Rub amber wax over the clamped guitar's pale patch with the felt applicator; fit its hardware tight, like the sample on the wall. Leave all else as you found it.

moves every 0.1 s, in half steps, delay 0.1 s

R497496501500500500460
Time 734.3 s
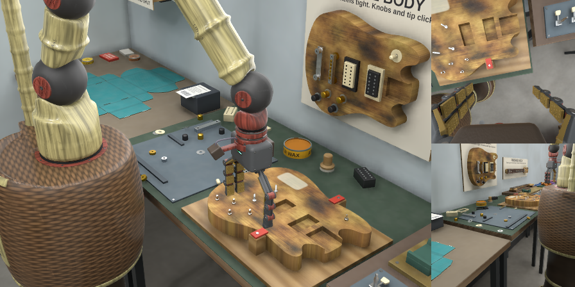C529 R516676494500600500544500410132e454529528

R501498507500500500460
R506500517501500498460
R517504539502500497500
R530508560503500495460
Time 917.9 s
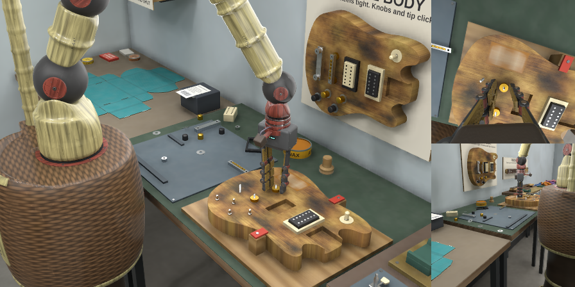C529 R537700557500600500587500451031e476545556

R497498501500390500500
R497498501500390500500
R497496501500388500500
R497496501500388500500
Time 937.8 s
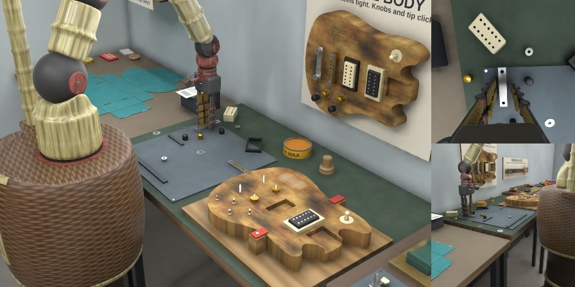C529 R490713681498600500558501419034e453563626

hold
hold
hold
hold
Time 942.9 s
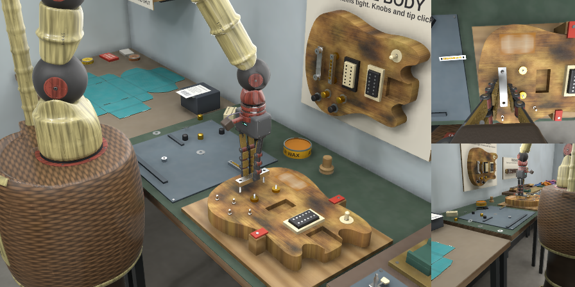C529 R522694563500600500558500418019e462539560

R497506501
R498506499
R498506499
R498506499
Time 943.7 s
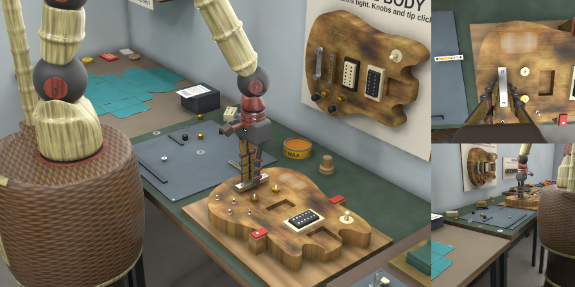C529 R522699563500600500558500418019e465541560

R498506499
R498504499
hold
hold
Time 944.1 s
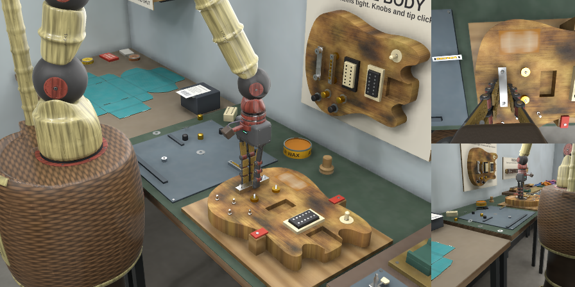C529 R522700563500600500557500418019e466542560

R498496499
hold
R498496499500500500500
hold
R497498501500500500510
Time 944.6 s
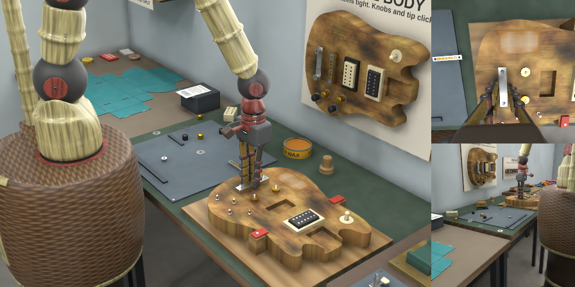C529 R522700563500600500557500418019e466542560

hold
R497500501501500498500
hold
hold
hold
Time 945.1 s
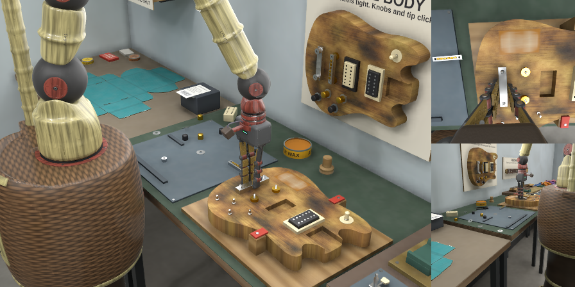C529 R522700563500600500557500418020e466542560

hold
hold
hold
hold
R498492499
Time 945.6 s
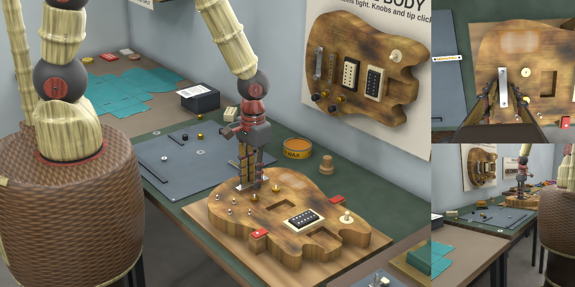C529 R522701563500600500557500418029e466542560

R498486499
R497476501
R495468502500498500503
R487466511500494500500
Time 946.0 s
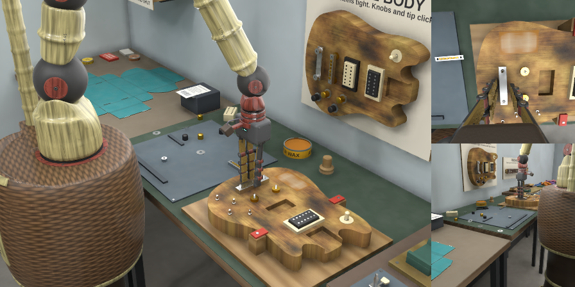C529 R522697563500600500557500418029e465541560

R473468524500488500500
R451480543500478500500
R433494559500468500500
R418508573500460500500
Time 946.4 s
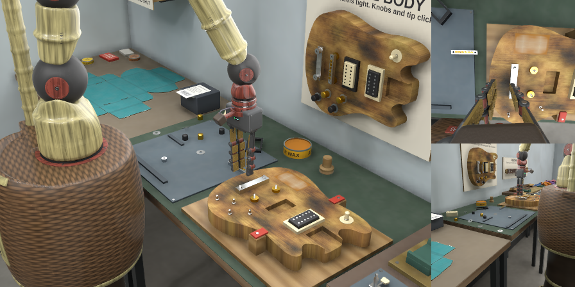C529 R514693570501600500567500426032e458536562

R409516580502458501500
R406522582502456501500
R407522581502454501500
R407522581502454501500
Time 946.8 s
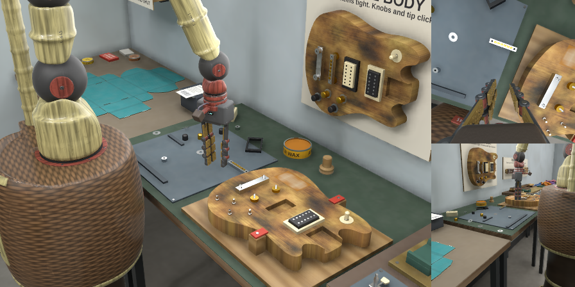C529 R496697588501600500587499451032e450535571

R407522581502456501500
R406522582501456503500
R407522581503456504500
R409524580503456502500
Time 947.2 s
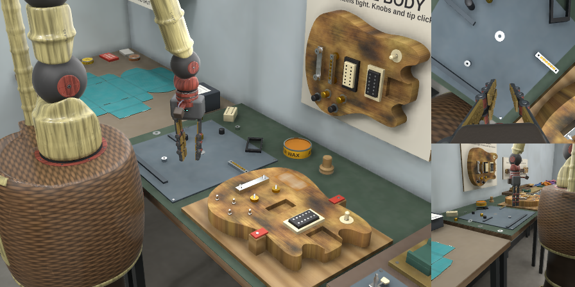C529 R476702606501600499598499483032e444536582

R413524573503458502500
R426522562503464502500
R446518548503474502500
R468512528503484504500
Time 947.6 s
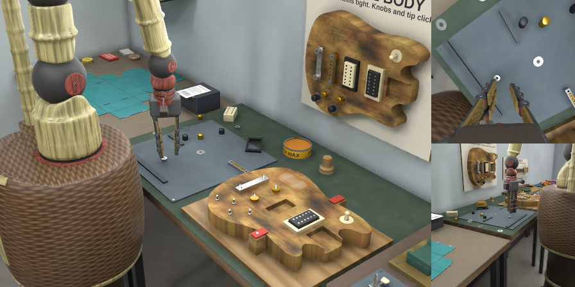C529 R460707620501600500600499509032e437539595

R484508512501492503500
R494504503502498501500
hold
hold
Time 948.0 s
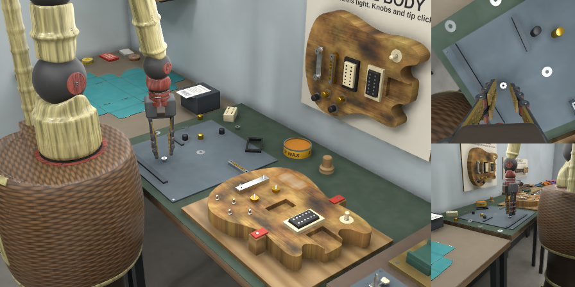C529 R456709625500600500599500517032e436541599

hold
hold
hold
R502496497
hold
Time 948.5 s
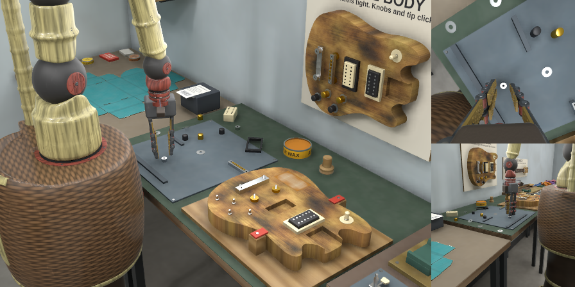C529 R456709625500600500599500516032e436541599

hold
hold
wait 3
R499502497
R499508497
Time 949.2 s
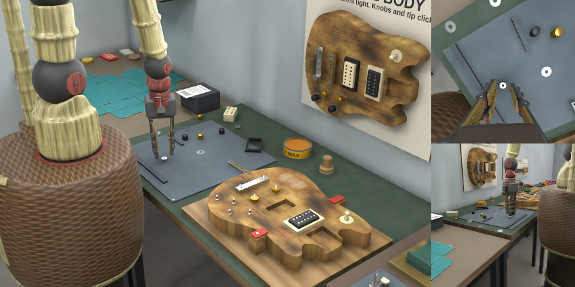C529 R456709625500600500599500516032e436541598

R499514497
R499518497
R499516497
R497510496
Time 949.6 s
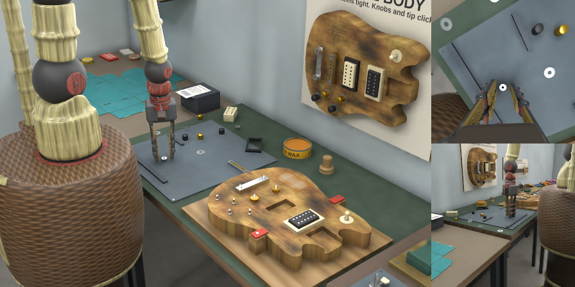C529 R456713625500600500599500516032e438543601

hold
R499498497
hold
R499496497500500500468
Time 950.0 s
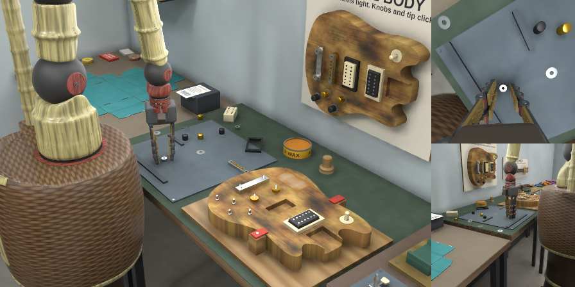C529 R456714625500600500599500516032e439545602

R499496497
hold
hold
hold
hold
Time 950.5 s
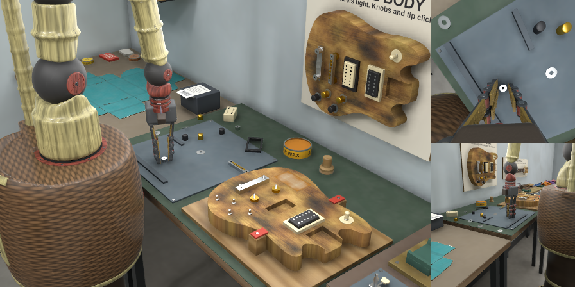C529 R456714625500600500599500516025e439545602

hold
R499498497
hold
hold
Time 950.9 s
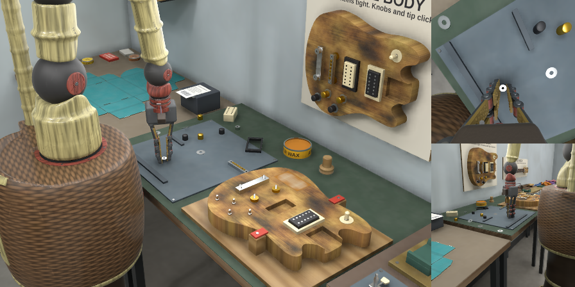C529 R456714625500600500599500516016e439545602

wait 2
R499496497
R499492497
R499486497
R502480497500498500500
R510476487500494500500
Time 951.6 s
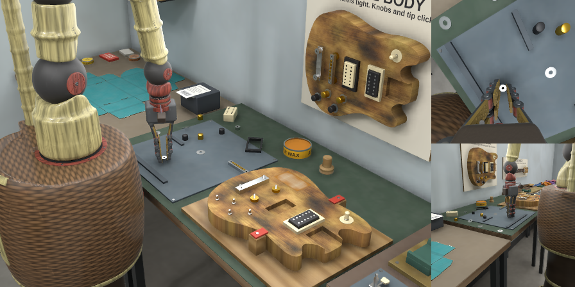C529 R456713624500600500599500516015e438544601

R522472473500488500500
R541470452500478500500
R556470433498468499500
R569470417498462499500
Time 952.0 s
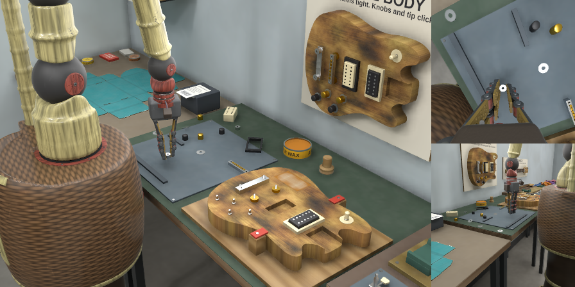C529 R461708619500600501597500526015e439540594

R577470408498458499500
R580468405498456499500
R580468405498454499500
R580470407497454496500
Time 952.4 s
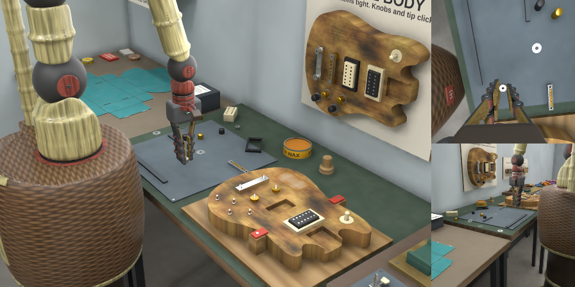C529 R477702600499600501584500554015e444535580

R580470405497454496500
R580470405497454498500
R580472405497454498500
R580476407497456498500
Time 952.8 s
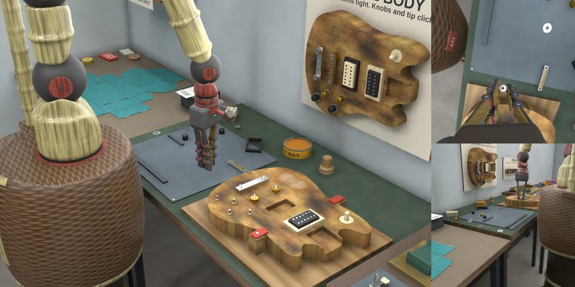C529 R494696580500600501561499579015e448533567

R575482411498458499500
R562492427498464499500
R546500446498474499500
R527504469497484498500
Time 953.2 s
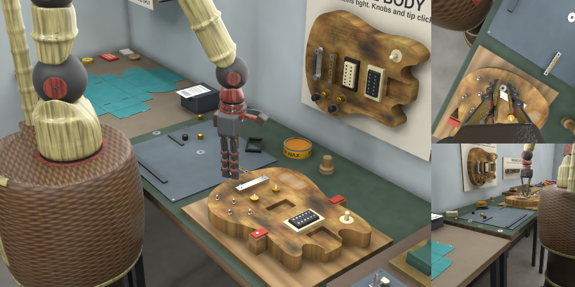C529 R509692562499600501534499594015e454534558

R511504485
R502500497
hold
R499496502500498500500
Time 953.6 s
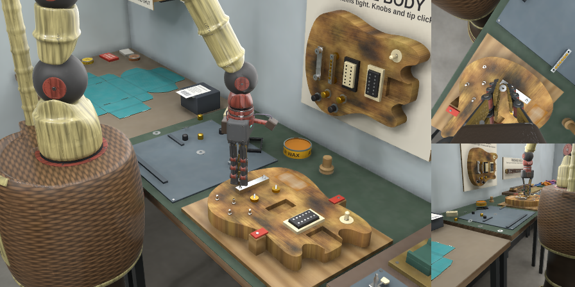C529 R513694557500600500528500596015e457536556

hold
hold
hold
hold
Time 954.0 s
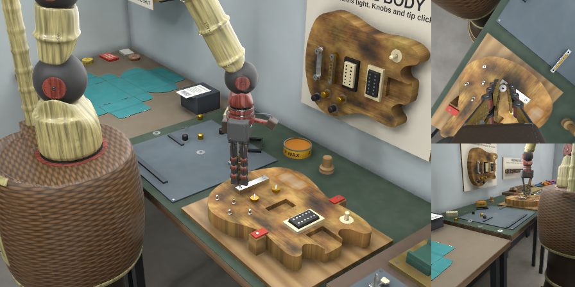C529 R514693557500600500527500596015e457536556

R496498500
R495498502
hold
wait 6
R499502502
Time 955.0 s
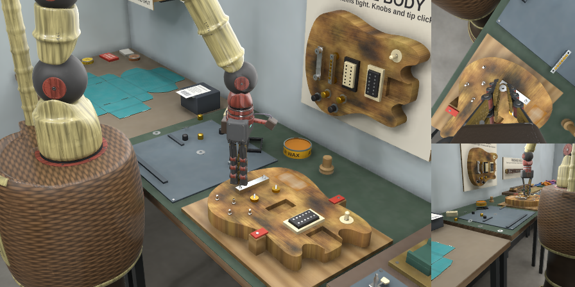C529 R513694557500600500527500596015e457536557

R499506502
R500508500
R498506499
R497506501
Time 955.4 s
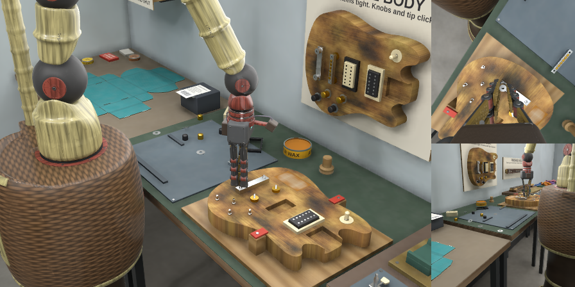C529 R514695558500600500527500596015e459537557

R496506500
hold
hold
R498498499501524498500
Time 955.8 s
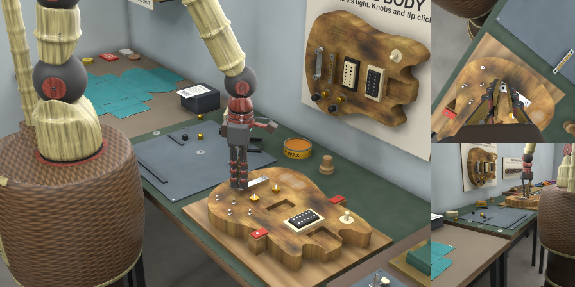C529 R513696558500600500527500596015e459538557

R498498499501550498500
R498498499500578500500
R498498499500598500500
R498498499500608500500
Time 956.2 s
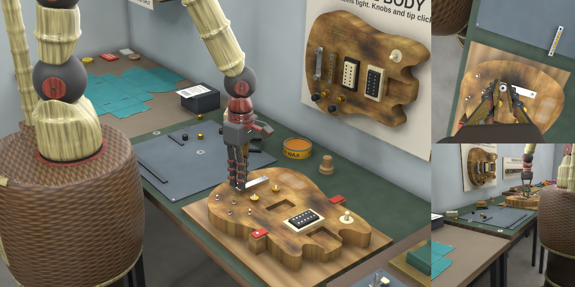C529 R513696558500600500566500576015e459538557

R498498499500610500500
R498498499498610499500
R498498499500610500500
R498498499500610500500
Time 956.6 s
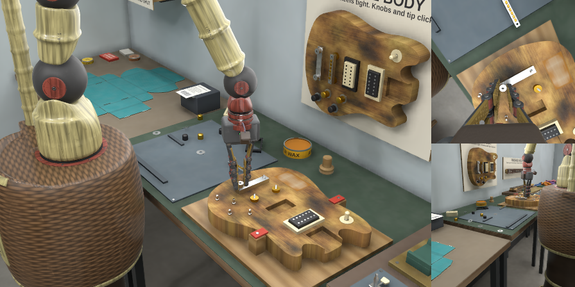C529 R513697557500600500600500504015e459538557

R498498499500610500500
R498498499500610500500
R498498499500610500500
R498498499500610500500
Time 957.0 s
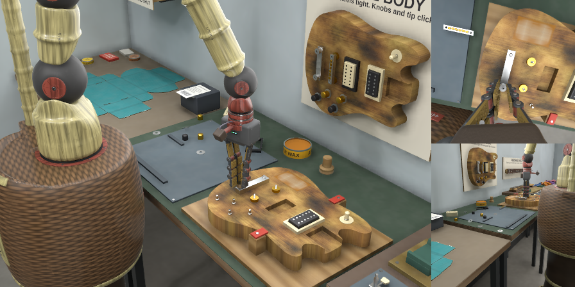C529 R513697557500600500571500429015e459538557

R498498499500610500500
R498498499500610500500
R498498499500610500500
R498498499500610500500
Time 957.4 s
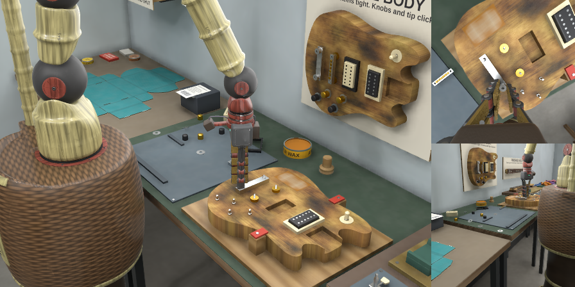C529 R513697557500600500496500400015e459538556

R498498499500610500500
R498498499500610500500
R498498499500610500500
R498498499500610500500
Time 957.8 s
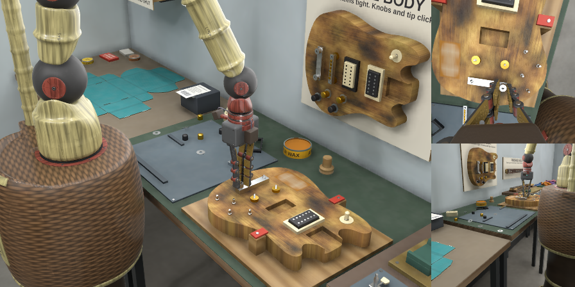C529 R513697557500600500424500435015e459538556

R498498499500610500500
R498498499500612500500
R498498499500612500500
R498498499499610502500
